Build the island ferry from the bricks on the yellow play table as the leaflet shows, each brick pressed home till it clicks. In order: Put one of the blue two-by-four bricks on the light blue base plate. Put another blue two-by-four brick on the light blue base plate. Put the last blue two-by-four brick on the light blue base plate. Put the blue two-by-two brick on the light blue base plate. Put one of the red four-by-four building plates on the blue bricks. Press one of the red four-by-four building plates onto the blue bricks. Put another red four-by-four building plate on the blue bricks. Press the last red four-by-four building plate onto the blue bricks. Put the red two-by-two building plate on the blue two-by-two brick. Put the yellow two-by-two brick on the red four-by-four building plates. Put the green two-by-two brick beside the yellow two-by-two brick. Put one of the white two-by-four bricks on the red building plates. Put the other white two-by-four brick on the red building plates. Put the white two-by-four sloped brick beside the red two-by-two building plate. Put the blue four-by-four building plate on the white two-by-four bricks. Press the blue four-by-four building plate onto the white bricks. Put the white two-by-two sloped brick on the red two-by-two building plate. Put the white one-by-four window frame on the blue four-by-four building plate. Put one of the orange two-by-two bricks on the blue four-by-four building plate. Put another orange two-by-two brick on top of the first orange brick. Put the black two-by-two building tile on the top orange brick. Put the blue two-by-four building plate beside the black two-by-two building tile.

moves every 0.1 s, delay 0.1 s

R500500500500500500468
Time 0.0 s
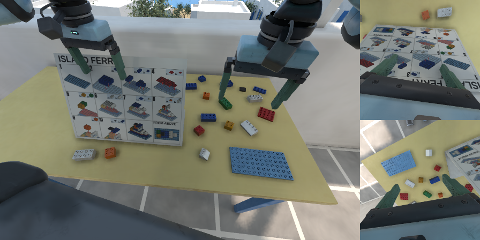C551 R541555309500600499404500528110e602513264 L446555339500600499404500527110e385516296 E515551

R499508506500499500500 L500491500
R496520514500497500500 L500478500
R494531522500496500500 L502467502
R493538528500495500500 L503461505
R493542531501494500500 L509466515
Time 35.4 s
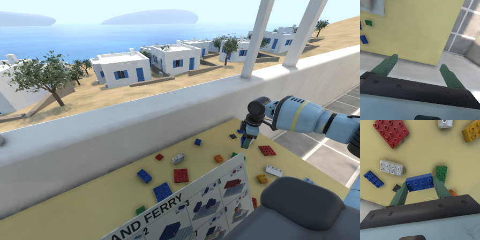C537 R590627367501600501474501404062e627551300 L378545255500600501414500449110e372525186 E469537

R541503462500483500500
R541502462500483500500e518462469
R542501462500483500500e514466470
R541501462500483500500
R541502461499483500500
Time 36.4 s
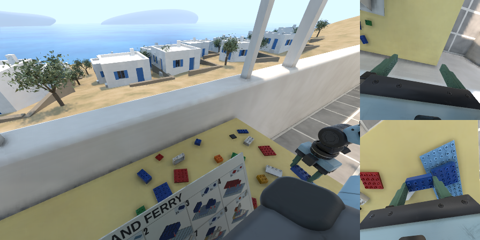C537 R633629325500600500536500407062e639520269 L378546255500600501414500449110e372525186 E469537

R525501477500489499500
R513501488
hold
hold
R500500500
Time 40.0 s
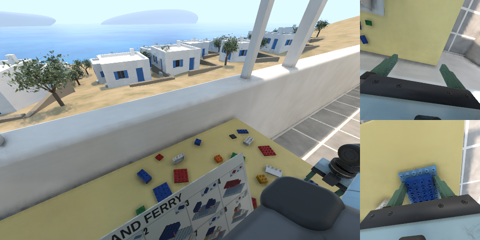C537 R642638316499600498549499413071e640524269 L378546255500600501414500449110e372525186 E469537

R498465501
R485468504
R470482509500498500506
R457494513500497500500
R450500516500497501500
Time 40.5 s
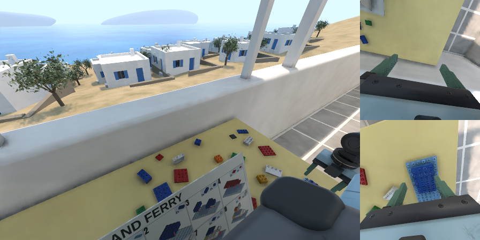C537 R633626319499600499551499414078e638517267 L378546255500600501414500449110e372525186 E469537

R446502516500497501500
R445501516500497500500
R445501516500497500500
R446501516500497500500
R445502516500497500500
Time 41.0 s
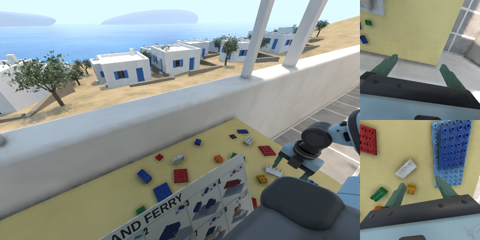C537 R604626328499600499556499417077e637525280 L378546255500600500414500449110e372525186 E469537

R445502514500497500500
R445501511501496500500
R444501509501496500500
R444501506500497500500
R448501504500497500500
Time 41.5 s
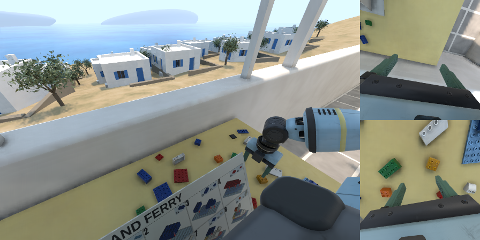C537 R575627335500600499561500421077e631545295 L378546255500600500414500449110e372525186 E469537

R467501502
R488500500
hold
hold
hold
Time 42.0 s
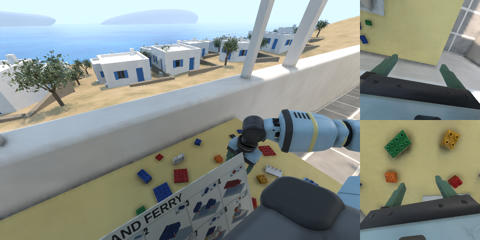C537 R563627336500600500562500422077e628552300 L378546255500600501414500449110e372525186 E469537

hold
R501501500
hold
hold
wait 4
Re500497501
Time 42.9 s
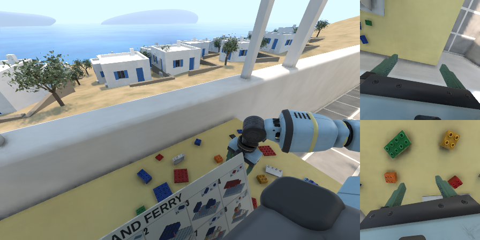C537 R564628336500600499562500422077e628552299 L378546255500600501414500449110e372525186 E469537

hold
hold
Re500499501
Re500497502
R500499501
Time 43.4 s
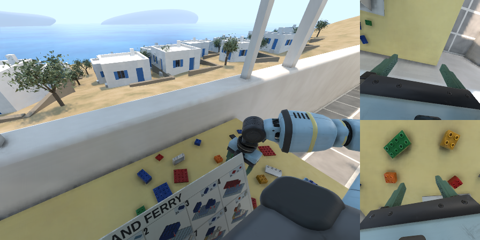C537 R563628336499600499562500422077e627550300 L378546255500600500414500449110e372525186 E469537

Re500498501
hold
Re500498501
R501500500e500498501
Re500498501
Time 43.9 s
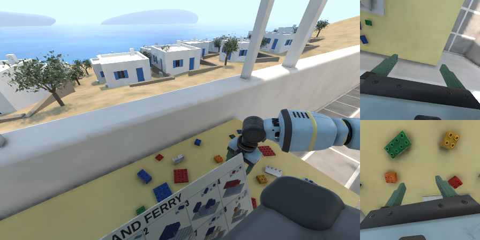C537 R564628336499600499562500422077e627550300 L378546255500600501414500449110e372525186 E469537

Re500499501
Re500499501
Re500499501
Re500498501
R501500500e500498501
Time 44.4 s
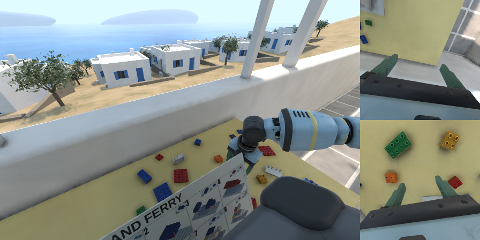C537 R564628336499600499562500422077e627549300 L378546255500600501414500449110e372525186 E469537

Re500499501
Re500499501
R500499501e500499501
Re500499501
R501500500500500499500e500499501
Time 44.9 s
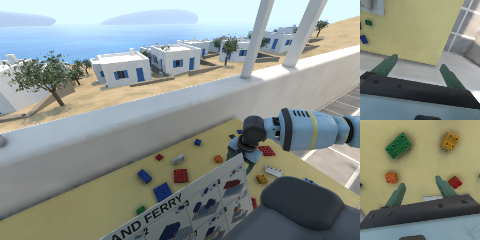C537 R564628336499600499562500422077e627548301 L378546255500600500414500449110e372525186 E469537

Re500499501
Re501499501
Re501499501
Re500498501
Re500498501
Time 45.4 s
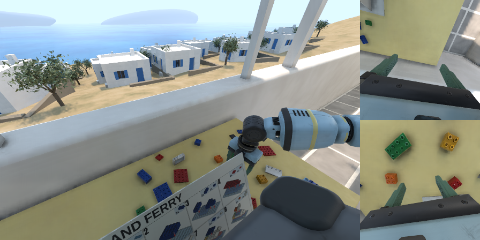C537 R564628336500600499562499422077e627547301 L378546255500600501414500449110e372525186 E469537

Re501498501
hold
hold
R476501499500498500500
R453501498500497500500
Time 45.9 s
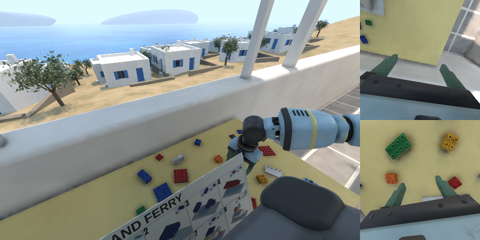C537 R560628336499600499563500422077e624547304 L378546255500600501414500449110e371525186 E469537

R442501498500497500500
R442501499501497500500
R444501498501497500500e451494534
R445501498500497500500
R444501498500497500500
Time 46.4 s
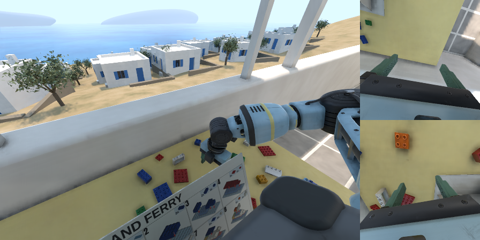C537 R530629335500600500567500426077e599545323 L378546255500600501414500449110e372525186 E469537

R443502497500497500500
R443501498501497501500e445500517
R445501498500497501500
R444500498500496500500
R444501498500497500500
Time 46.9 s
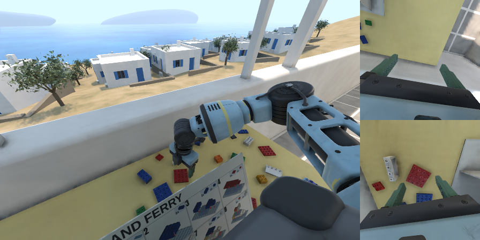C537 R499630334501600499572499430077e570546332 L378546255500600500414500449110e372525186 E469537

R444502498501497501500
R445502498501497500500e447504497
R444501498501496500500e445504493
R446501498e448507489
R454502498500497501500e457507488
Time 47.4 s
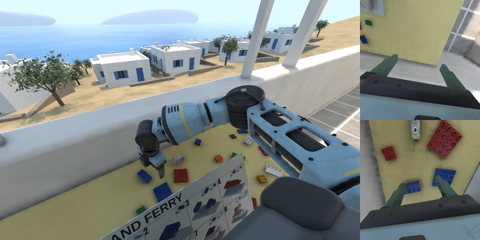C537 R469631334501600500575499434077e541549330 L378546255500600501414500449110e372525186 E469537

R466502498
R482501499
hold
hold
hold
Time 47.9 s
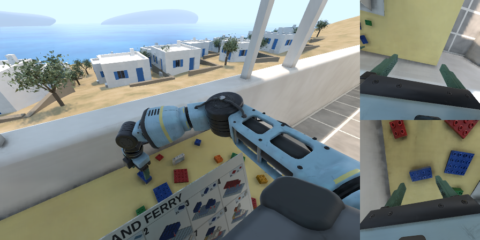C537 R460632333500600500577500436077e532551327 L378546255500600500414500449110e372525186 E469537

hold
hold
R500500501
R500499501
hold
hold
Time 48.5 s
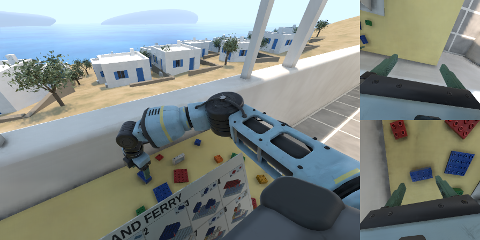C537 R460631333500600500577500436077e532551327 L378546255500600501414500449110e372525186 E469537

hold
R504506501
R508512502500499500500
R507515502
R503515501
R500515500
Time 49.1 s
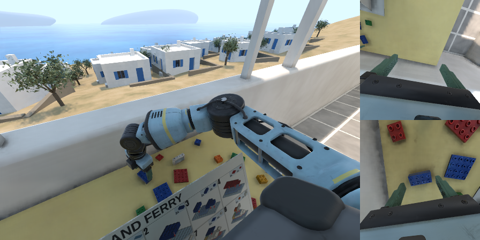C537 R462636334500600500577500436077e534554327 L378546255500600501414500449110e372525186 E469537

R499514500
R500510500
R500505500
R500501500
hold
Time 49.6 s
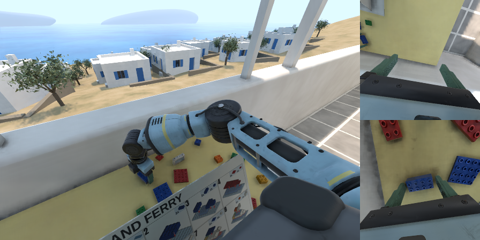C537 R462641334500600500577500436077e533557327 L378546255500600501414500449110e372525186 E469537

hold
R500500500500500500460
R500500500500500500460
R500500500500500500460
R500500500500500500490
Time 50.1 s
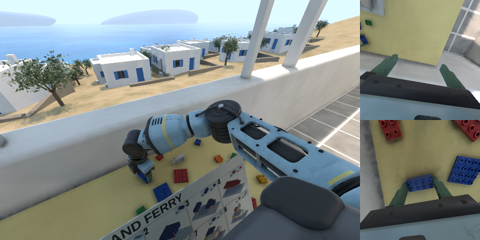C537 R462641334500600500577500436063e533557327 L378546255500600501414500449110e372525186 E469537

R500496500500500500490
R500477500500500500490
R503459500e508473506
R515463501500501500500
R531481502500502499500
